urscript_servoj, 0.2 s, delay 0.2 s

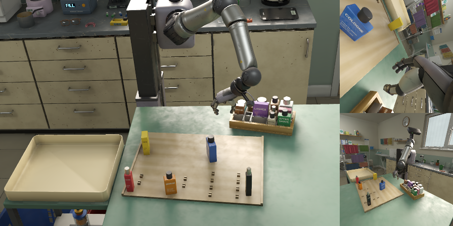R joints 132 23 -47 92 0 -75 123, 258 -458 117, 0 25 -97, -100 3 1, 42, tips 12 12 104, 20 67 106, 5 67 105, -8 34 56. Torso joints 815. Base. Camera 268 -1876 1102, -13 81 -57, 99 10 -8
servoj([2.3090, 0.3960, -0.8209, 1.6010, 0.0075, -1.3050, 2.1386])
rq_move(123)
set_thumb([0.012, 0.012, 0.104])
set_index([0.020, 0.067, 0.106])
set_middle([0.005, 0.067, 0.105])
set_ring([-0.008, 0.034, 0.056])
set_torso([0.815])
set_base([0.000, 0.000, 0.0000])

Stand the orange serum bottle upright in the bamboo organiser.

servoj([2.3187, 0.5321, -1.0202, 1.5214, -0.1763, -1.0250, 1.9464])
rq_move(121)
set_thumb([0.012, 0.013, 0.104])
set_index([0.020, 0.068, 0.106])
set_middle([0.005, 0.067, 0.106])
set_torso([0.816])
set_base([0.000, 0.000, 0.0003])
